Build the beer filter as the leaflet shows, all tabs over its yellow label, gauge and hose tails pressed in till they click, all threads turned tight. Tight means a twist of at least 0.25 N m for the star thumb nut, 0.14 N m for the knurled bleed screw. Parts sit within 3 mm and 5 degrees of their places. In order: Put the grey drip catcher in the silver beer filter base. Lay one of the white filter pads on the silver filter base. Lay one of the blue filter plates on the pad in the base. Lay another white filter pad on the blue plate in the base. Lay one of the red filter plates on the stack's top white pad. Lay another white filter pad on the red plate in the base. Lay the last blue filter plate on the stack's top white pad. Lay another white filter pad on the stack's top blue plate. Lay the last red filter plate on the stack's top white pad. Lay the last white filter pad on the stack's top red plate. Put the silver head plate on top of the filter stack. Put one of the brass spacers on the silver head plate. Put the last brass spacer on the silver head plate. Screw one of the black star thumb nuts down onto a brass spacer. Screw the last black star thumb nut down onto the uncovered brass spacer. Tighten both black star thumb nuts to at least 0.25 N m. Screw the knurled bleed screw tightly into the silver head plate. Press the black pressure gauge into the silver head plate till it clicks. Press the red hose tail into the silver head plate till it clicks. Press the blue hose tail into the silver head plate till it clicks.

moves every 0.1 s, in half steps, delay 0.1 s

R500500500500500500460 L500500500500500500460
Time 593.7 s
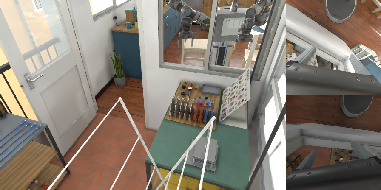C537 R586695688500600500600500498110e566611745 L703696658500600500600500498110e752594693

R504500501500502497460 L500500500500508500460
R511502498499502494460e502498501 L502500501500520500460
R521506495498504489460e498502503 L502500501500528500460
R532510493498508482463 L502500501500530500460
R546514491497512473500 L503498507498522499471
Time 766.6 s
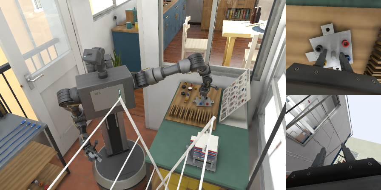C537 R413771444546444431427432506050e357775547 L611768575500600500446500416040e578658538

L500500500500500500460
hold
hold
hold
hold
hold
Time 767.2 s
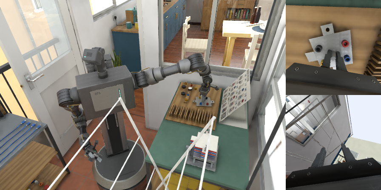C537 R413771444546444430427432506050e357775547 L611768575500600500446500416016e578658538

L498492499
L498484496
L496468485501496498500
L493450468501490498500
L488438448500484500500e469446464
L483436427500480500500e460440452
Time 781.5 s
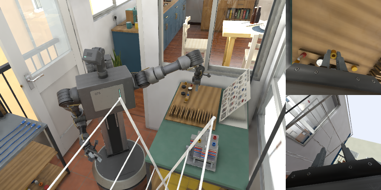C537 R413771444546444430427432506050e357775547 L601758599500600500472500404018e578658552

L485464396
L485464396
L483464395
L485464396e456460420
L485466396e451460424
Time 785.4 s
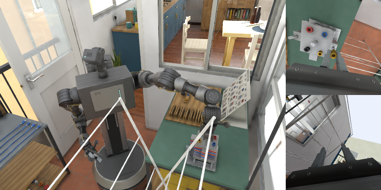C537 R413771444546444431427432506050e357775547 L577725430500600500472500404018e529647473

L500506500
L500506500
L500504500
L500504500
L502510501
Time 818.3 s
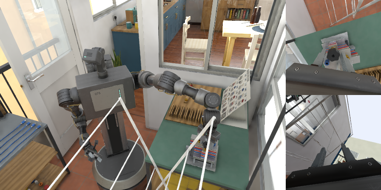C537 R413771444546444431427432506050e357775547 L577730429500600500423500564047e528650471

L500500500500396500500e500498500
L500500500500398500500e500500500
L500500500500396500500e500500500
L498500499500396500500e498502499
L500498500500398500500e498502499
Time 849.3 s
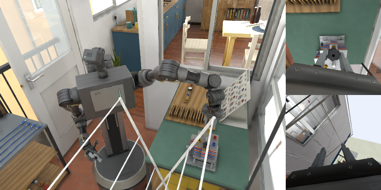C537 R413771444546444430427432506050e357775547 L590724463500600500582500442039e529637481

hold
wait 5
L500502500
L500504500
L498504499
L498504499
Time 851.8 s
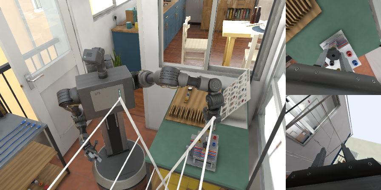C537 R413771444546444430427432506050e357775547 L590730463500600500527500404039e530645475

L500506500500604500500e498506496
L500506500500604500500e500500500
L500506500500604500500
L500506500500602500500e500502497
L500506500500604500500e500500500
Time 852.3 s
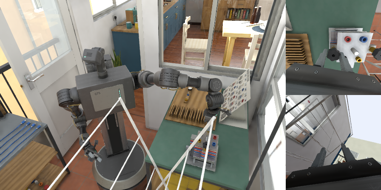C537 R413771444546444431427432506050e357775547 L590730463500600500437500422039e530646474

L500506500500604500500e500500500
L498506499500604500500e498506496
L498506499500604500500e498504496
L498506499500604500500e498500499
L498506499500604500500e500502497
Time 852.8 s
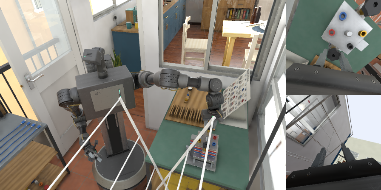C537 R413771444546444431427432506050e357775547 L590730463500600500400500507039e530646474

L498506499500604500500e498504496
L498506499500604500500e498506496
L498506499500604500500e497504498
L498506499500604500500e498504496
L496506499500604500500e497500498
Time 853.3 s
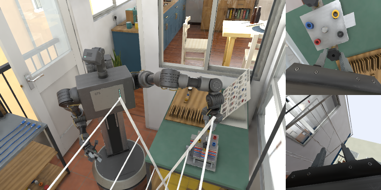C537 R413771444546444431427432506050e357775547 L590730463500600500449500586039e530646474

L496506499500604500500
L496506499500604500500e497502498
L497506500500604500500
L497506500500600500500e501502498
L497506500502586501500
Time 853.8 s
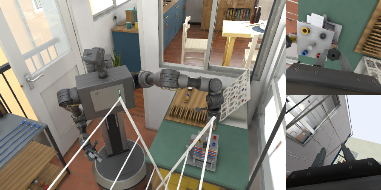C537 R413771444546444431427432506050e357775547 L590730463501600500541500591039e529647474

L497506500502566501500e498506496
L497506500502540501500
hold
hold
L497504500502480501510
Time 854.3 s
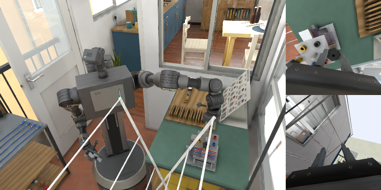C537 R413771444546444431427432506050e357775547 L590730463500600500580500560039e530647474

L499504502502454501508
L499502502502428501500
L500500500500406500500
L500498500500398500500e502474518
L500496500500396500500
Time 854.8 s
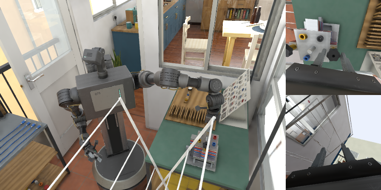C537 R413771444546444430427432506050e357775547 L590731463500600500541500591047e530645475

L500496500500398500500
L500500500500396500500
L500502500500396500500e505476521
L500498500500398500500
L500498500500398500500
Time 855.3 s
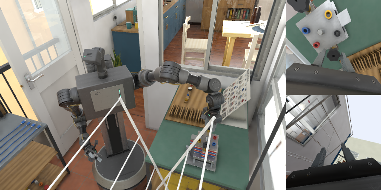C537 R413771444546444430427432506050e357775547 L590730463500600500439500579047e532637482

L500500500500398500500
L498500499500396500500
L498500499501398498500e498492506
L500500500501396498500e497500498
L500500500498396499500e496504495
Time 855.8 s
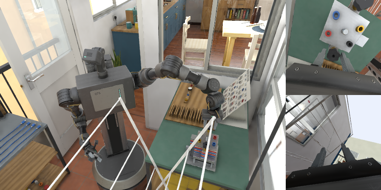C537 R413771444546444431427432506050e357775547 L590730463500600500400500505047e533635485

L500500500498396499500
L500500500500398500500e500498503
L500498500500398500500e499504494
L500500500500398500500
L498500499500396500500e502500501
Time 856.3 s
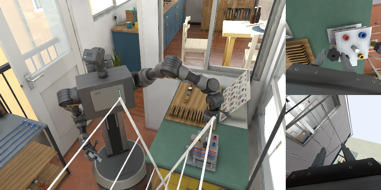C537 R413771444546444431427432506050e357775547 L590730463500600500439500420047e532635484

L500500500500396500500e498504496
L500500500500396500500e501502498
L500500500500396500500e502498501
L500498500500396500500e501502498
L500498500500398500500
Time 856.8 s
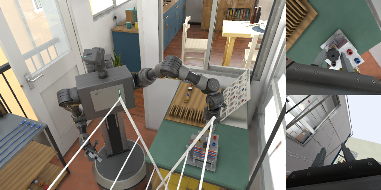C537 R413771444546444430427432506050e357775547 L590730463500600500532500405047e532635485

L500500500500396500500e500498503
L499500502500396500500e499504494
L500500500500398500500
L498500499500400500500
L500500500500414500500
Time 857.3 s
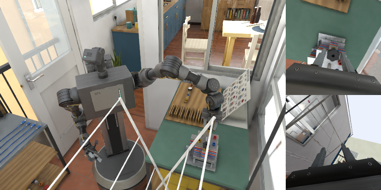C537 R413771444546444430427432506050e357775547 L590730463500600500598500482047e533633486

L500500503500436500493
L500500500500476500500
L498500499500518500500
L500500500500560500493
L500500500500590500500
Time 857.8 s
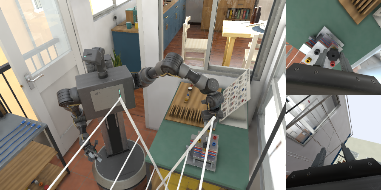C537 R413771444546444431427432506050e357775547 L590730463500600500599500512040e534632487

L500500500500604500493
L500500500500604500504
L502500501500606500500
L502500501500606500500
L502500501500604500500
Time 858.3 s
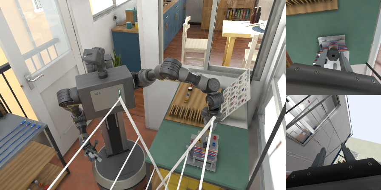C537 R413771444546444430427432506050e357775547 L590730463500600500562500422039e531638481

L503500500500606500500
L503500500501604498500
L503500500501606498500
L503500500500604500500
L503500500500604500500
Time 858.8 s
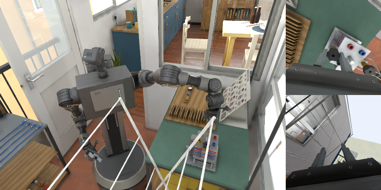C537 R413771444546444431427432506050e357775547 L590730463500600500479500402039e530643477

L503500500500604500500e497514490
L501500498498604499500e498506496
L501500498498604499500e497498500
L501500498500606500500
L501500498500606500500e500500500
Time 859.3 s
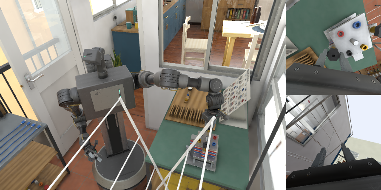C537 R413771444546444431427432506050e357775547 L590730463500600500407500463039e530646474

L501500498500606500500e499496502
L501500498498606499500e500496503
L501500498498606499500e500496503
L501500498500604500500e500500500
L501500498500604500500e501502498
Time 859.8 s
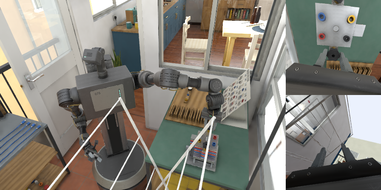C537 R413771444546444431427432506050e357775547 L590730463500600500418500558039e530646474

L500500500500606500500e501502498
L500500500500604500500e500496503
L500500500500604500500e502498501
L500500500500604500500e502500501
L500500500500604500500e501504498
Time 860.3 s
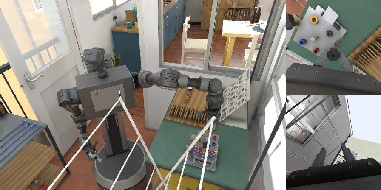C537 R413771444546444430427432506050e357775547 L590730463500600500502500600039e530646474

L500500500500602500500e502500501
L500500500500588500500
L500500500500568500500
L500500500500538500500
hold
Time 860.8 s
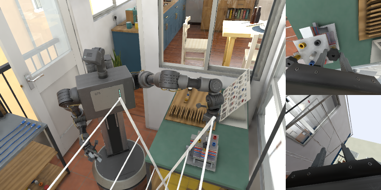C537 R413771444546444430427432506050e357775547 L590730463500600500576500565039e529648473

hold
L500500500500478500510
L500500500500452500508
L500500500500428500500e504480512
L500500500500408500500
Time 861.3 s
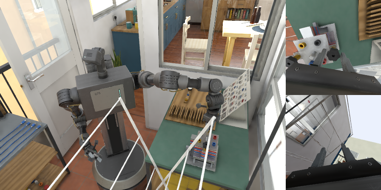C537 R413771444546444430427432506050e357775547 L590731463500600500569500573049e530647474

L500498500500398500500
L500500500500396500500
L498500499500398500500e503476520
L499500502500396500500
L499498502500396500500
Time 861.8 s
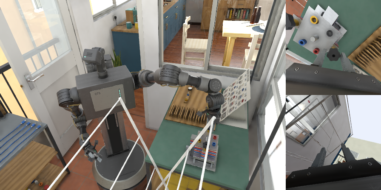C537 R413771444546444431427432506050e357775547 L590731463500600500484500599047e530641478

L500498500500398500500
L501500498498398499500e507478522
L500500500498396499500
L499498502500396500500
L500498500500396500500e501494506
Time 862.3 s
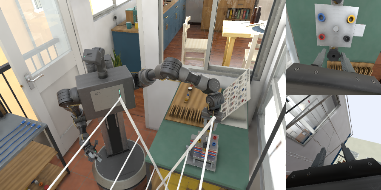C537 R413771444546444431427432506050e357775547 L590731463500600500409500542047e532636483

L500500500500398500500e498502496
L500500497500398500500e498502496
L498500499500398500500e500500500
L500500500500396500500e500500500
L500500500500396500500e500500500
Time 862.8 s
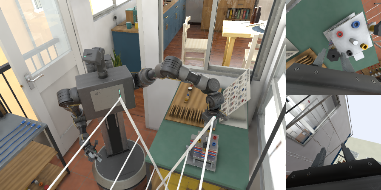C537 R413771444546444430427432506050e357775547 L590731463500600500419500441047e532635484

L500500500500398500500e500500500
L500500500500396500500e500500500
L500498500500398500500e500500500
L500498500500396500500e500500500
L500500500500396500500e500500500
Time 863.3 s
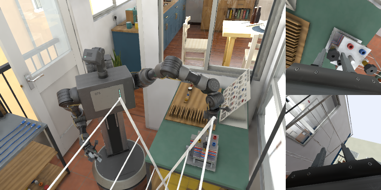C537 R413771444546444431427432506050e357775547 L590731463500600500493500400047e532635484

L500500500500396500500e500500500
L500500500500396500500e500500500
L499500502500398500500e500500500
L499500502500398500500e500500500
L500500500500396500500
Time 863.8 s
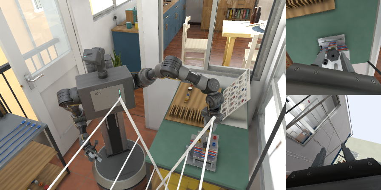C537 R413771444546444431427432506050e357775547 L590731463500600500578500438047e532635484

L498500499500398500500e506492512
L500498500500414500500
L500500500500436500493
L500500500500476500500
L500500500500518500500
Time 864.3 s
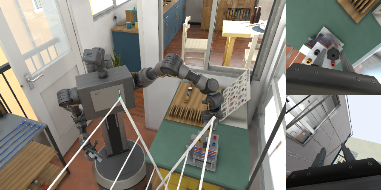C537 R413771444546444431427432506050e357775547 L590731463500600500599500517047e533633487

L500500500500560500500
L500500500500590500493
L500500500500604500500
L502500501500606500500
L502500501500604500500
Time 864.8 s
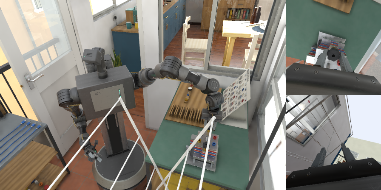C537 R413771444546444430427432506050e357775547 L590731463500600500592500460038e532636484

L502500501500604500493
L502500501500606500504
L503500500501604498500
L503500500501604498500
L503500500501606498500
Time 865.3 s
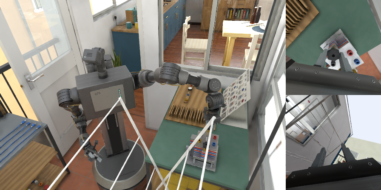C537 R413771444546444430427432506050e357775547 L590731463500600500508500400038e530643477

L503500500501606498500
L503500500500604500500
L503500500500604500500e499512492
L503500500498604499500e498504496
L501500498498606499500e499496502
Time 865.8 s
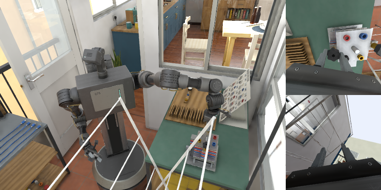C537 R413771444546444430427432506050e357775547 L590731463499600500428500430038e530647474

L501500498500604500500e499496502
L501500498500604500500e499498502
L501500498500606500500e498502499
L501500498500606500500e498502499
L501500498500604500500e500498500
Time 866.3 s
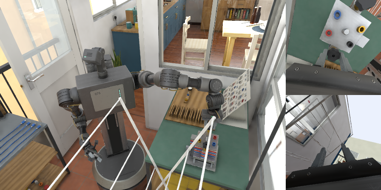C537 R413771444546444431427432506050e357775547 L590731463500600500402500522038e530647474

L501500498500604500500e500500500
L501500498500604500500e499498502
L500500497500606500500
L498500499500604500500e500500500
L498500499500606500500e500496503
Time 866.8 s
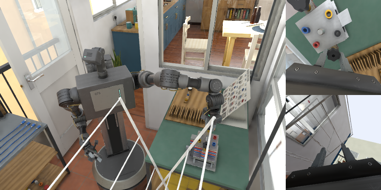C537 R413771444546444431427432506050e357775547 L590731463500600500464500593038e530647474

L498500499500604500500e503496502
L500500500500604500500e501502498
L500500500500602500500e503500500
L500500500500588500500
L500500500500568500500
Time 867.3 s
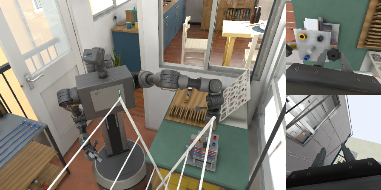C537 R413771444546444430427432506050e357774547 L590731463500600500564500577038e530647473

L500500500500538500500
hold
hold
L500500500500478500510
L500500500500454500509
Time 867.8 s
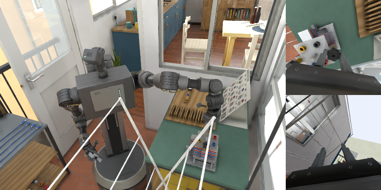C537 R413771444546444431427432506050e357774547 L590731463500600500580500560038e529649473

L500500500500428500500e502480514
L500500500500408500500
L499498502500398500500
L499500502500396500500
L498500499500396500500e505474521
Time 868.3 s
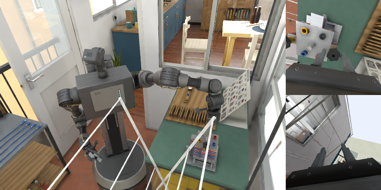C537 R413771444546444431427432506050e357775547 L590731463500600500513500599047e530643476

L500500500500396500500
L500498500498396499500
L500498500498396499500
L500500500500398500500
L500500500500398500500e508478523
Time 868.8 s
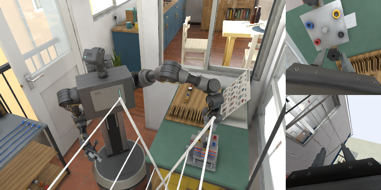C537 R413771444546444431427432506050e357775547 L590731463500600500425500566047e532637482

L500500500500396500500e506484516
L500498500500398500500
L500500500500398500500e499498502
L500500500500396500500e496504495
L500500500500396500500
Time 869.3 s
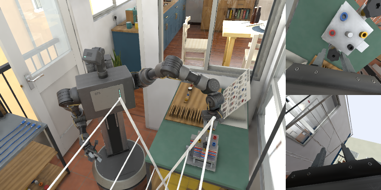C537 R413771444546444431427432506050e357775547 L590731463500600500403500476047e533635484

L498500499500396500500e499498502
L500498500500396500500e496504495
L500498500500398500500
L500500500500398500500e500500500
L500500500500396500500e498504496
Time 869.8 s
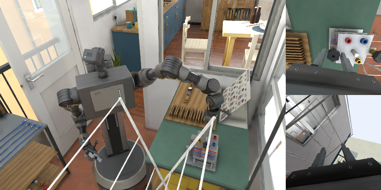C537 R413771444546444430427432506050e357775547 L590731463500600500456500410047e533635485

L500500500500396500500
L498500499500396500500e500498500
L499500502500396500500e497504493
L500500500500398500500
L500500500500398500500e502500501
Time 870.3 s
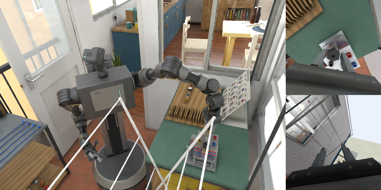C537 R413771444546444430427432506050e357775547 L590731463500600500558500418047e532635485

L500498500500396500500e499504494
L500500500500396500500
L498500499500400500500e506492512
L499500502500414500500
L500500500500436500493
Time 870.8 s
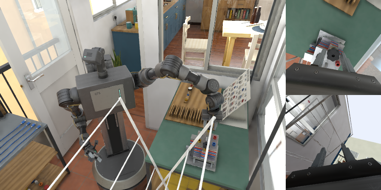C537 R413771444546444431427432506050e357775547 L590731463500600500600500499047e533634486

L500500500499476502500
L500498500500518500500
L500498500500560500500
L500500500500590500493
L502500501500602500500
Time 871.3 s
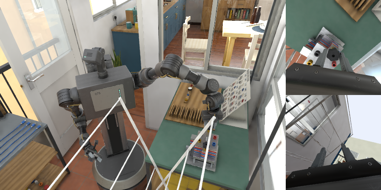C537 R413771444546444430427432506050e357775547 L590731463500600500600500498040e533634486

L502500501500606500493
L502500501500608500504
L502500501500606500500
L502500501501604498500
L503502500501606498500
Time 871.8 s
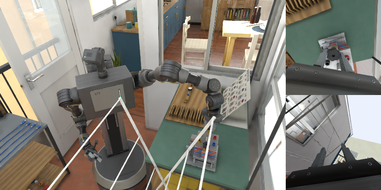C537 R413771444546444430427432506050e357775547 L590731463500600500554500416039e531639480

L503502500500606500500
L503502500500606500500
L503502500500606500500
L503502500498606499500
L503502500498606499500e497508493
